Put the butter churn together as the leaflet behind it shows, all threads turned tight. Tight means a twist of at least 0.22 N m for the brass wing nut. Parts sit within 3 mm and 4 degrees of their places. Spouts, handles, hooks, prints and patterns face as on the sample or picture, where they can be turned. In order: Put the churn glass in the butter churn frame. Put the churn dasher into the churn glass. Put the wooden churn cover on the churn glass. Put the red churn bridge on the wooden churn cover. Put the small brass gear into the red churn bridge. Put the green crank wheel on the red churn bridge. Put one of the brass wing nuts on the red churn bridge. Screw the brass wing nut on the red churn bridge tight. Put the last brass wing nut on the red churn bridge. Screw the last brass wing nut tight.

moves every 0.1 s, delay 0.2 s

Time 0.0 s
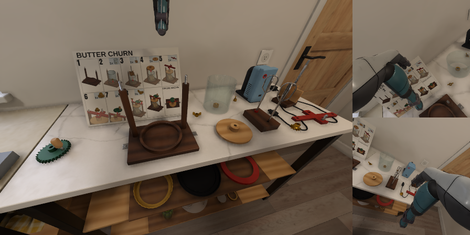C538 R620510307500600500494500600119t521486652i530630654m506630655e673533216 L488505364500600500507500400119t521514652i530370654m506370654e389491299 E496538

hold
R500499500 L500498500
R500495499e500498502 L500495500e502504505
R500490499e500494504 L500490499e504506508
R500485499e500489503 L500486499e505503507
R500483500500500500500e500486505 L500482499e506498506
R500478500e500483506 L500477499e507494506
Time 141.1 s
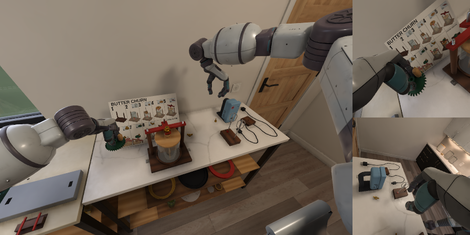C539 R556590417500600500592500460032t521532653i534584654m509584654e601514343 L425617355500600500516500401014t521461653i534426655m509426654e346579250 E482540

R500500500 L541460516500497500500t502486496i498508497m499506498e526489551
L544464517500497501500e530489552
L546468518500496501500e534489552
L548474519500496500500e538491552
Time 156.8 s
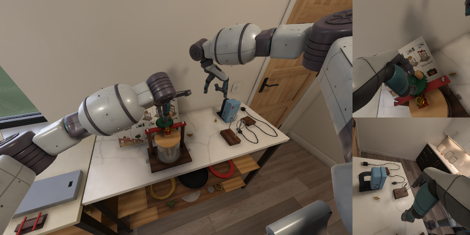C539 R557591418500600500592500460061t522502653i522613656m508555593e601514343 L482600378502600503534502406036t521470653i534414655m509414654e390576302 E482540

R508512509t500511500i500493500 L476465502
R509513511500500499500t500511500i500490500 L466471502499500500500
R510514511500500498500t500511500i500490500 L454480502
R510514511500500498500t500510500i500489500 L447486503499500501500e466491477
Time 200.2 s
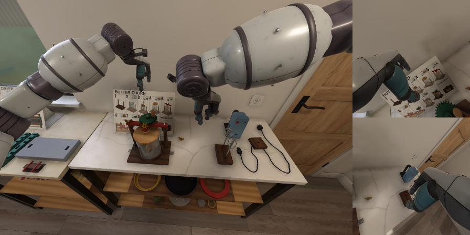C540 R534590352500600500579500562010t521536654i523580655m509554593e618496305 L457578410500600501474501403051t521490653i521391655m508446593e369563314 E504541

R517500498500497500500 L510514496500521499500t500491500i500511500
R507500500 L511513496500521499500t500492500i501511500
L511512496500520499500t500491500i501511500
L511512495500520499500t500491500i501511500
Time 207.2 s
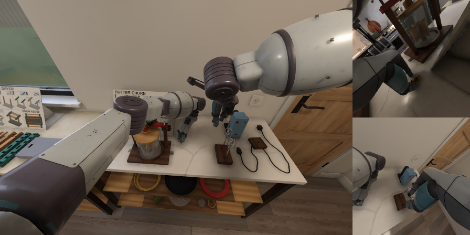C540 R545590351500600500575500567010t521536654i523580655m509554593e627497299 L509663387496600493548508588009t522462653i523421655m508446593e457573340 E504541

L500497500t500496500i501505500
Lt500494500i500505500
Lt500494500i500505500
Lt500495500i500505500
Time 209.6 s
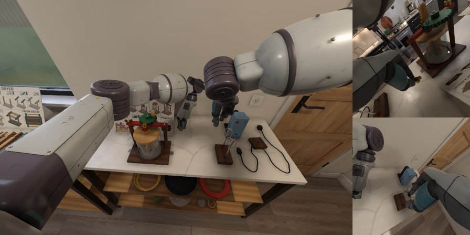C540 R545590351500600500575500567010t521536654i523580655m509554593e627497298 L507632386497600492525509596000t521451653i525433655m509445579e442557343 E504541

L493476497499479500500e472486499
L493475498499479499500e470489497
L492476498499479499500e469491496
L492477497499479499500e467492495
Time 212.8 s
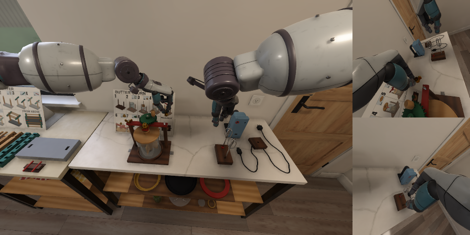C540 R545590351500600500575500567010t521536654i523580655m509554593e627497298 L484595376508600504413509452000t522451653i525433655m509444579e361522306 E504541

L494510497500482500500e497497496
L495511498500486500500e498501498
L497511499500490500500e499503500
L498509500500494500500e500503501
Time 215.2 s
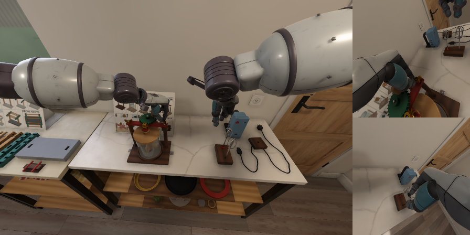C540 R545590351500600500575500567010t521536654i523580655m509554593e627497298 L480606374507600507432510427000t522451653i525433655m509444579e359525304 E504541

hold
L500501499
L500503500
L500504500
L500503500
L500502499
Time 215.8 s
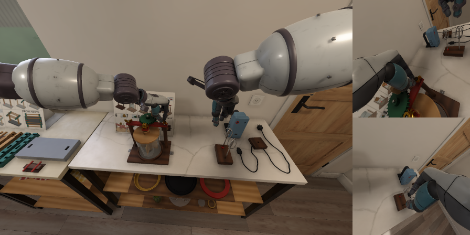C540 R545590351500600500575500567010t521536654i523580655m509554593e627497298 L480607374507600507432510427000t522451653i525433655m509444579e359525304 E504541

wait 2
Lt502493498i501508497
Lt501500500i500501500
Lt500501500i500499500
L500502500
L500502500t500501500i500500499
Lt501501500i500499500
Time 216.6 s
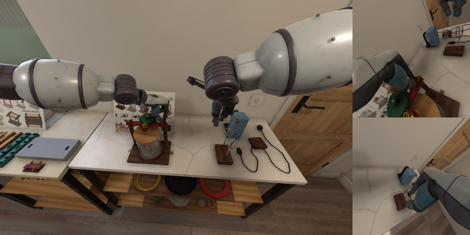C540 R545590351500600500575500567010t521536654i523580655m509554593e627497299 L480607373507600507432510427000t522452653i525431655m509444579e359526304 E504541

Lt501505500i500495500m500500501
Lt501509500i499492500m500501506
Lt500508500m500500507
Lt499503500i499497500m500502509
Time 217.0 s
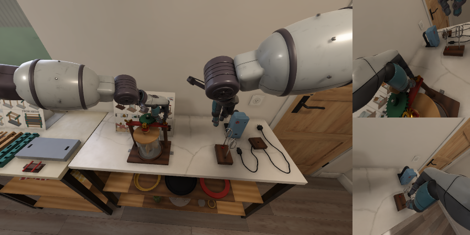C540 R545590351500600500575500567010t521536654i523580655m509554593e627497298 L480608373507600507432510427000t522456653i525428655m509444579e359526304 E504541

Lm500501506
Lm500500503
L501500501499500501500t500503500i499497500m500500503
L502500503498500502500t500507500i499493500m500500503
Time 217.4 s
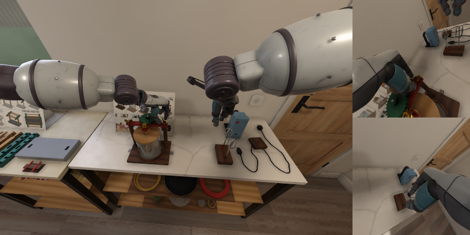C540 R545590351500600500575500567010t521536654i523580655m509554593e627497298 L480608373507600507432510427006t522461653i524423655m509446589e359526304 E504541

L504500504498500502500t500510500i499490500
L504500505498500502500t500509500i499491500m500500502
L504500504497500502500e510491508
L504499504497500503500
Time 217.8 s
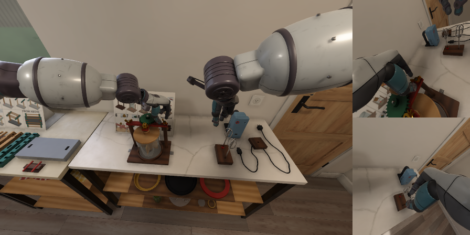C540 R545590351500600500575500567010t521536654i523580655m509554593e627497298 L481608374505600505432507427018t521469653i523415655m509446592e361524306 E504541

L504500504498500503500
L504500504498500502500
L505500507498500502500
L506500513499500501500
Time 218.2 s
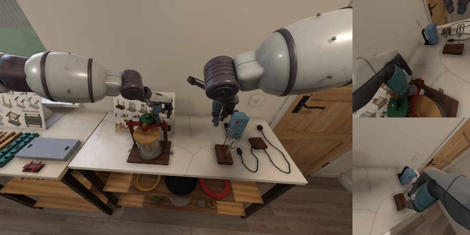C540 R545589351500600500575500567010t521536654i523580655m509554593e627497298 L483607376501600501432502427023t521472653i523412655m509446593e365521309 E504541

L510500515
L515501511
L518500505t500497500
L520500497t500495500e514497510
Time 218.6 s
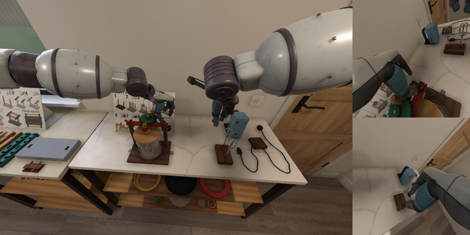C540 R545589351500600500575500567010t521536654i523580655m509554593e628497298 L486607380500600499432500427026t521476653i523411655m509446593e370521314 E504541

L517500490t502495500e509496506
L512500483t503495500e504497502
L504501480t504497500
L496501480t505499500
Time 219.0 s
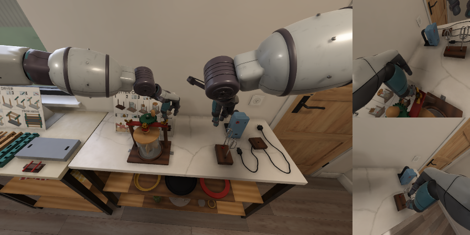C540 R545590351500600500575500567010t521536654i523580655m509554593e627497298 L492607379500600500431500427023t518472653i523411655m509446593e374519316 E504541

L488501484t504502500
L482501489t503504501
L480501497t501506501
L481501506t500507501
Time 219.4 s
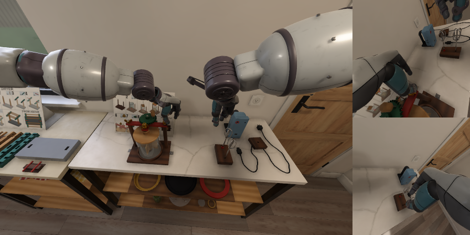C540 R545590351500600500575500567010t521536654i523580655m509554593e627497298 L490608372500600500431500427018t523467653i523411655m509446593e369520313 E504541

L485501513t498506500e495498495
L492500519t496505500
L500500521t495503500
L508500519t494500500
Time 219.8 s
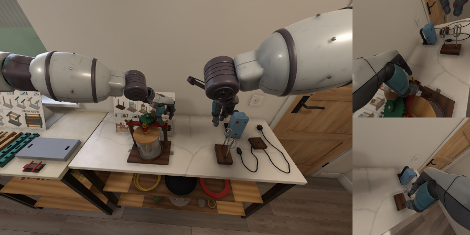C540 R545590351500600500575500567010t521536654i523580655m509554593e628497299 L484608375500600500432500427025t526474653i523411655m509446593e366520311 E504541

L513500514t495497500
L518500507t497495499
L519500499t499493499
L518500491t501492499e510497507
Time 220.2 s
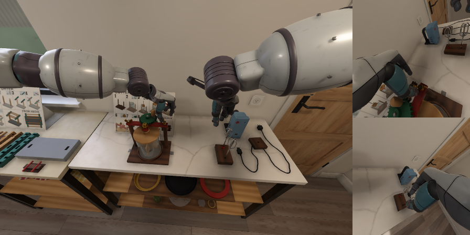C540 R545590351500600500575500567010t521536654i523580655m509554593e628497298 L487608381500600499432500427029t519478654i523411655m509446593e371520315 E504541

L513500485e505497503
L506500480t505495500e499498498
L498502480t506498500
L490501482
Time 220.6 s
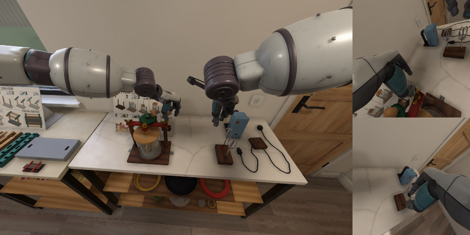C540 R545590351500600500575500567010t521536654i523580655m509554593e627497298 L493608378500600500431500427021t517470652i523411655m509446593e373520316 E504541

L484502488t505503501
L480501495t504505501
L480501504t501507501
L483501511t498507501
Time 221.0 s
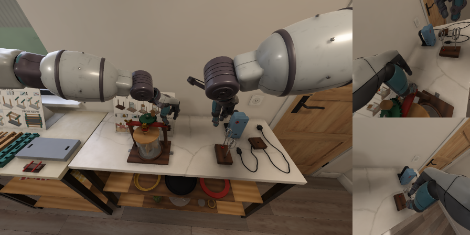C540 R545590351500600500575500567010t521536654i523580655m509554593e627497299 L489608372500600500432500427017t524466652i523411655m509446593e368521312 E504541

L489501516t496506501e500498499
L496501520t494504501e505497504
L505501519t494501500e511497509
L512501516t494498500
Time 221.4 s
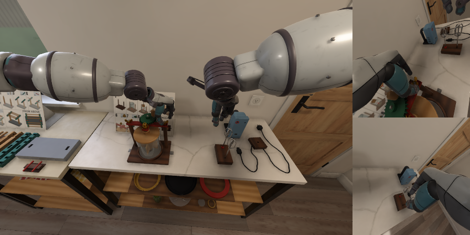C540 R545590351500600500575500567010t521536654i523580655m509554593e628497299 L484608376500600500432500427026t526475654i523411655m509446593e367521311 E504541

L518500509t496496499
L520500501t498494499
L518500493t500493499
L514500486t503493499
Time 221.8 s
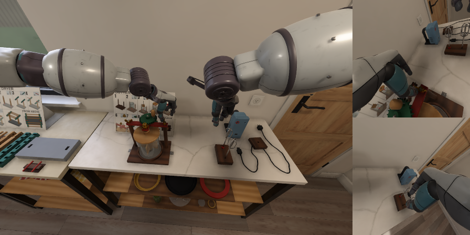C540 R545590351500600500575500567010t521536654i523580655m509554593e628497298 L489608381500600499432500427029t518478654i523411655m509446593e373520316 E504541

L507501482t505494500
L499501479t506496500e495498495
L491501481t506500500
L485501485t506503501
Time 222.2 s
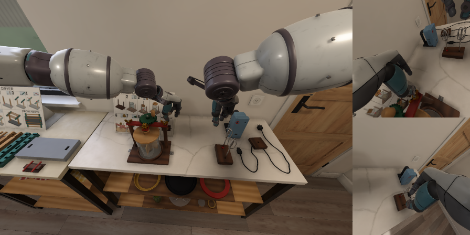C540 R545590351500600500575500567010t521536654i523580655m509554593e627497298 L493608376500600500431500427019t517468652i523411655m509446593e373520316 E504541

L481502493t504506501
L479501502t502507501
L482501510t499507501
L487501516t497506501
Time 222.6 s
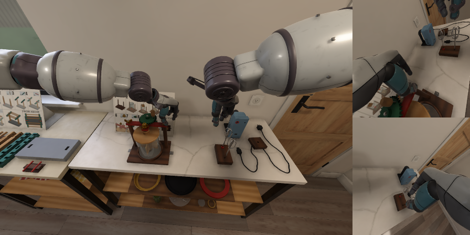C540 R545590351500600500575500567010t521536654i523580655m509554593e627497299 L488608372500600500432500427018t526468653i523411655m509446593e367521312 E504541

L495501519t495504501
L503501520t494501500e510497508
L511501517t494499499e515496512
L517500511t495496499e516497513
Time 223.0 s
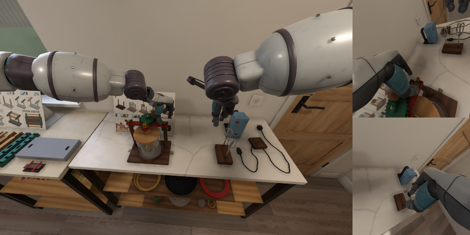C540 R545590351500600500575500567010t521536654i523580655m509554593e628497299 L484609378500600500432500427028t525477654i523411655m509446593e368521312 E504541

L519500502t497494499e514499511
L518500495t500493499e511499508
L515500488t502493499e507499505
L509501482t504494500e501500501
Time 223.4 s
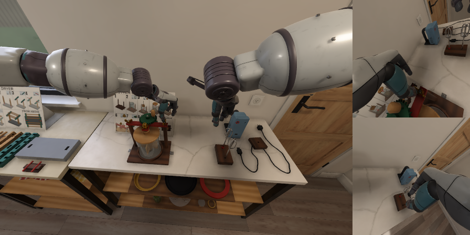C540 R545590351500600500575500567010t521536654i523580655m509554593e627497298 L490609381500600499432500427028t517477653i523411655m509446593e373520316 E504541

L501501479t505496500e494501496
L493500481t506499501e488501491
L486501485t506502501e485502488
L481502491t504504501e484502487
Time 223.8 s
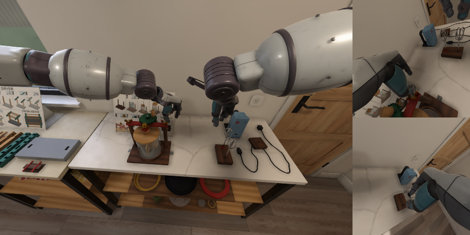C540 R545590351500600500575500567010t521536654i523580655m509554593e627497298 L493608375500600500431500427018t518467652i523411655m509446593e372520315 E504541

L480502499t502506501
L481502507t500507501
L486500511t497507501
L492500508t495505500
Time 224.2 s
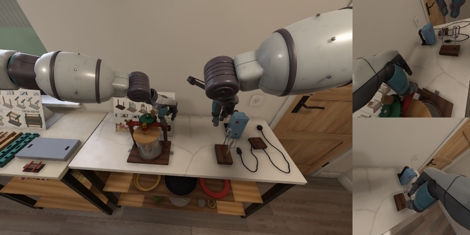C540 R545590351500600500575500567010t521536654i523580655m509554593e627497299 L487609372500600500432500427020t526469653i523411655m509446593e367520311 E504541

Lt494502500
Lt494500500
hold
Li500503500
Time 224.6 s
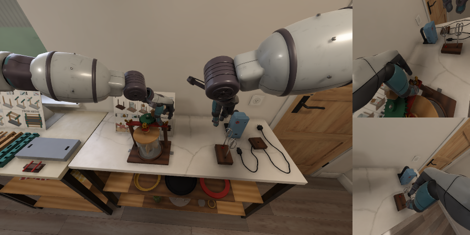C540 R545590351500600500575500567010t521536654i523580655m509554593e627497298 L484609374500600500432500427026t524476654i523411655m509446593e366521310 E504541

L499500499t499498499i500506500
L499500498i501509500
L499500497
L499500496i501506500
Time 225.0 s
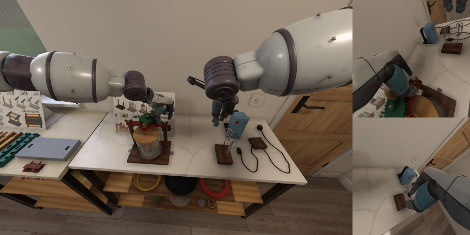C540 R545590351500600500575500567010t521536654i523580655m509554593e627497298 L484609374500600500432500427024t522475654i523415655m509446593e366521310 E504541

L499500495t500496500i500504499m500500499
L499500495t501488498i501510497m500500497
L499500496t500499500i500501500m499500500
L499501496500502500500t500499500m500500501e499496498
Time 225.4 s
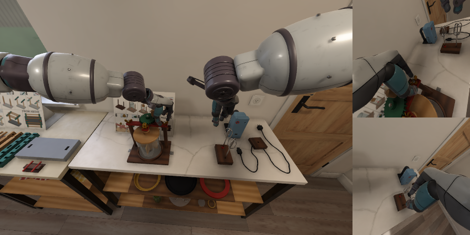C540 R545590351500600500575500567010t521536654i523580655m509554593e627497298 L483609372500600500432500427017t521472653i524423655m509446593e365521309 E504541

L500501497499511500500t499499501e502489499
L500500498499521500500t500493500
L500500500500527500500t500495500
L500500501500528500500t500495500e497521502
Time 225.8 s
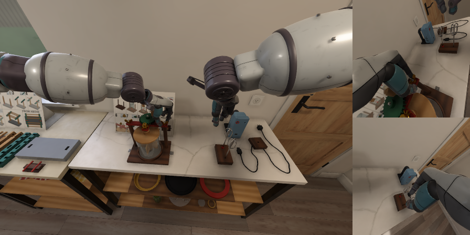C540 R545590351500600500575500567010t521536654i523580655m509554593e628497298 L483609371500600499425500434012t521467653i524424655m509446593e365518309 E504541

L501500501500529500500t500499500i500503499e496536505
L500501500499530499500t500492498i501510497m500500498
L500502500499532499500t501484496i503516495m500501496
L501499500499536500500t501485496i503516495
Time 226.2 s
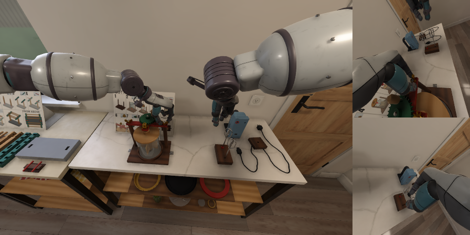C540 R545590351500600500575500567010t521536654i523580655m509554593e628498299 L483609371500600500405500468008t522463653i524424655m509446593e364529310 E504541

L501500500500540501500m500500496e521519519
L501500500500544500500t501489497i502513496m500500496
L501499500499549500500t500491498i501511497m500500496e535513528
L501501499499552501500t500493498i501509497m500500496
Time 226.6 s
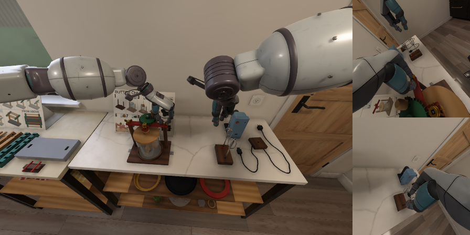C540 R545590351500600500575500567010t521536654i523580655m509554593e627497298 L483609371500600501402500519002t522459652i525427654m509446588e371538317 E504541

L501500500500553502500t500496499i501507498m500500496e546504531
L501500500500552502500t500498499i501504499m500500496
L500500499500552502500t499499499i500503499m500499497e548493525
L500500499500547502500t497500500i500502500m500499500e543489521
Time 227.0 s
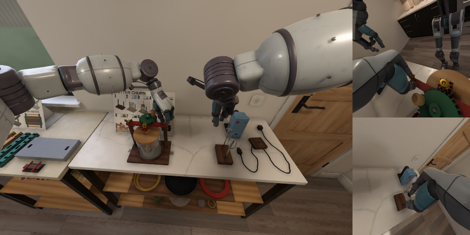C540 R545590351500600500575500567010t521536654i523580655m509554593e627497298 L483609370501600501439500579003t523460653i524427655m509446583e387541328 E504541

L499500500500538502500i500501500m500500503
L499501500500531502500i501504499e526494511
L499500500500529502500t496497499i501502499
L499500500501528502500t495498499i500501499m500500502e522488508
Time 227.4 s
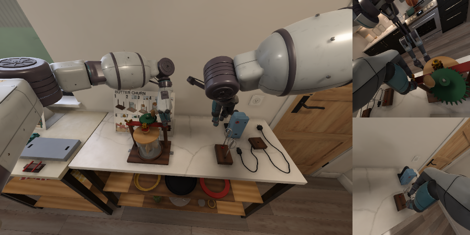C540 R545590351500600500575500567010t521536654i523580655m509554593e627497299 L483609370502600500494500600005t526461653i524425655m509446583e400539335 E504541

L499501500501528502500m500500503e520483506
L498500500501528502500i501503499m500500503e520474505
L498500500500528501500t494495499i501508498m500500501e518478504
L497500500500522501500t493491498i502512497m500499497
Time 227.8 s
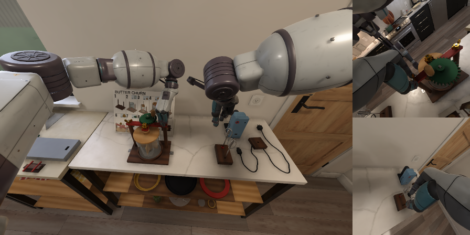C540 R545590351500600500575500567010t521536654i523580655m509554593e627497299 L484609371501600500532500595006t529461653i523423655m509446586e408533337 E504541

L497500501501513501500t492489497i502513496m500500496
Lt492490497m500500496
Lt492492498i502511497m500500496
Lt491493498i501510497
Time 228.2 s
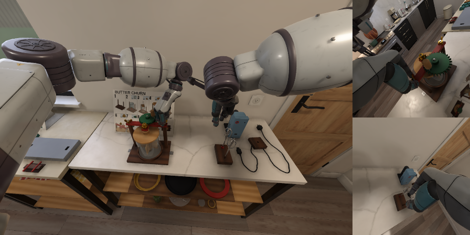C540 R545590351500600500575500567010t521536654i523580655m509554593e627497299 L483609370500600500553500585005t531460653i523424655m509445583e410530338 E504541

L497500502500494501500t493494499i501509498m500500499
L497500501500482501500t493498500i501504499m500502504e493502498
L497500501500480500500t492502500i500499499m500501509
L497500501501488500500t492504500i500496500m500500507
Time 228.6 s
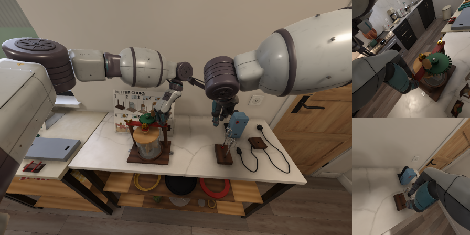C540 R545590351500600500575500567010t521536654i523580655m509554593e627497299 L484609370500600500548500588005t530460653i523424655m509445580e409530338 E504541

Lt493504500m500500504
Lt494504500i500497500m500500503
Lt495502500
L501498500m500500503
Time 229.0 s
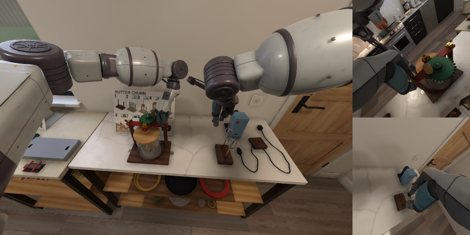C540 R545590351500600500575500567010t521536654i523580655m509554593e628497298 L483609371500600501534500594010t523464653i523420655m509447588e408530337 E504541

L501494500i500501500m499499503
L500487500500499500500t498499500
L498480499500498500500t500494499i501505499m500499500e496489497
L494474498500496500500t502489498i501508498m500501496e492485495
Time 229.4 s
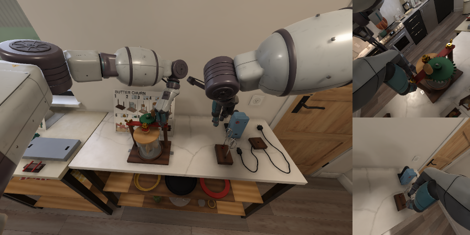C540 R545590351500600500575500567010t521536654i523580655m509554593e628497298 L483607370500600501534500594013t521466654i523418655m509446592e408530337 E504541

L490470498500493500500t501500500i499500500m500500501e487484493
L485468497500490500500t500507501i499494501m500500502e481485490
L481467497499487500500t500512501i499489501e477485488
L476468496499484500500t500512500i499489500e472486485
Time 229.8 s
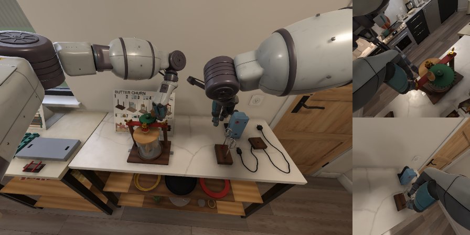C540 R545590351500600500575500567010t521536654i523580655m509554593e627497299 L480597370500600501527499596006t522460653i523422654m508446592e402523334 E504541

L474473495499481500500t500511500i499490500e468490483
L472477494500480500500i499493500e466492481
L472481494500480500500e465494479
L472485495500481500500e467496479
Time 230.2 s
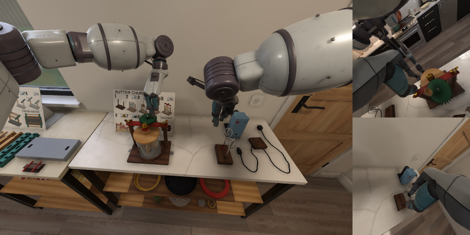C540 R545590351500600500575500567010t521536654i523580655m509554593e627497298 L471584368499600500503500600027t521475653i522409655m509446593e390518327 E504541

L475489495499482500500e470497480
L479490496499485499500
L484492497500488499500
L488494498500491500500
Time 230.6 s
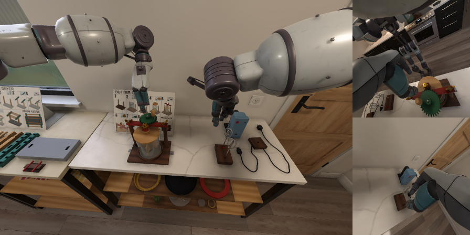C540 R545590351500600500575500567010t521536654i523580655m509554593e628497299 L460579366499600500477500597030t521477654i522407655m509446593e378517319 E504541

L492496499500494500500
L495498499500497500500
hold
hold
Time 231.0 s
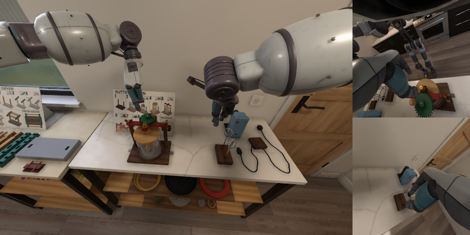C540 R545590351500600500575500567010t521536654i523580655m509554593e628497299 L456576365500600500466500594030t521477654i522407655m509446593e373517316 E504541

hold
hold
hold
hold
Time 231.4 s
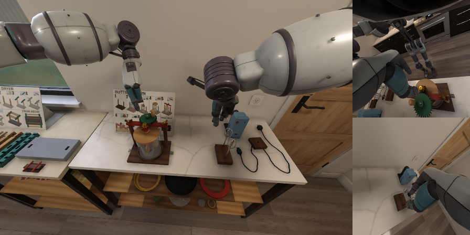C540 R545590351500600500575500567010t521536654i523580655m509554593e627497298 L455576365500600500466500594030t521477654i522407655m509446593e373517315 E504541

hold
hold
hold
hold
